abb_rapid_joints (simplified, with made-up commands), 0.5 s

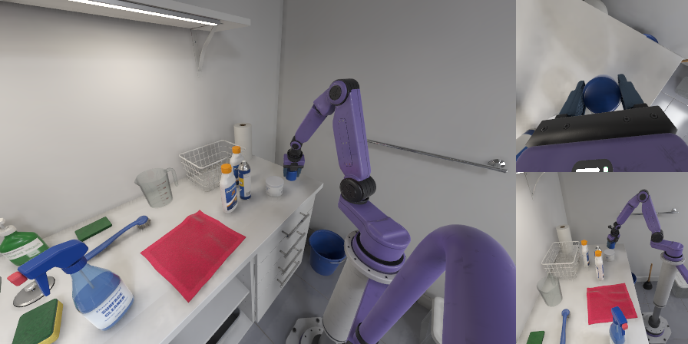R joints 35 -17 21 127 -39 19 -110, 436 -230 65, 21 -29 -93, -79 -61 1, 57. Camera 40 473 547, 57 -64 -51, -75 -67 0
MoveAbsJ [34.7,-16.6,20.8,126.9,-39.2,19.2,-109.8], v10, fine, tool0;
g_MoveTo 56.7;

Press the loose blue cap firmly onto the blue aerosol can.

MoveAbsJ [35.6,-25.2,5.3,120.9,-17.4,37.2,-137.8], v300, fine, tool0;
g_MoveTo 46.7;
